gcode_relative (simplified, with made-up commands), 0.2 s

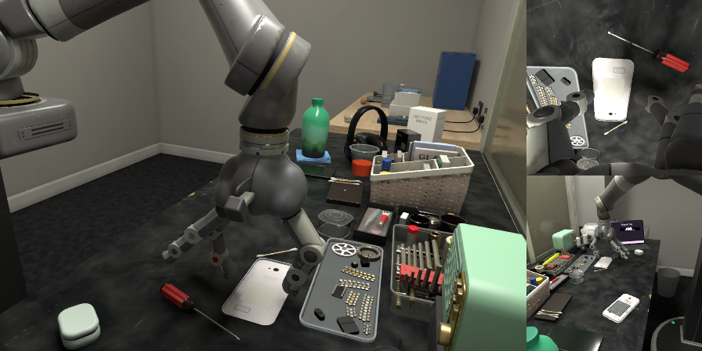R -31 -600 784, 0 0 -100, -3 100 0, 68, tips 0 -47 173, 30 125 157, 0 45 175, -30 125 157. Camera -440 -765 1089, 87 35 -34, 39 -92 4

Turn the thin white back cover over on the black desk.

G91 G1 X0.2 Y-1.7 Z-4.0 A0.0 B0.0 C0.0 S67.4
